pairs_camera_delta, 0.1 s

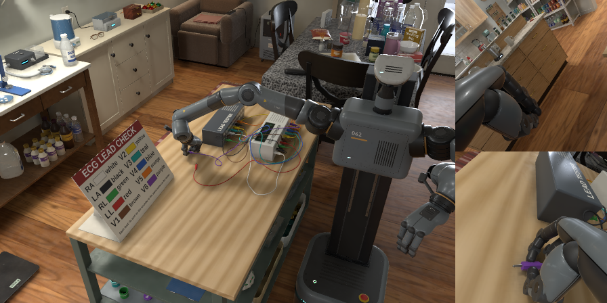R -183 8 1950, -19 76 62, 65 -38 66, 0, tips 15 35 108, 25 55 110, 6 45 63, -14 43 56. L 476 254 1097, -16 87 47, 81 -16 57, 0, tips 15 -42 121, 24 -52 125, 6 -51 125, -13 -51 121. Base. Camera 1129, 0 -82 -57

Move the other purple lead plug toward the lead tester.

R: position x=+0 y=+3 z=+2 grip=+1 thumb thumb_x=+3 thumb_y=+8 thumb_z=-3 index index_x=-1 index_y=-8 index_z=-5 middle middle_x=+0 middle_y=+0 middle_z=+0 ring ring_x=+0 ring_y=+0 ring_z=+0 | L: position x=+0 y=+0 z=+0 thumb thumb_x=+1 thumb_y=-1 thumb_z=+0 index index_x=+0 index_y=+1 index_z=-1 middle middle_x=+0 middle_y=+1 middle_z=-1 ring ring_x=+0 ring_y=+0 ring_z=+0 | base forward=+0 left=+0 turn_left=+0.0
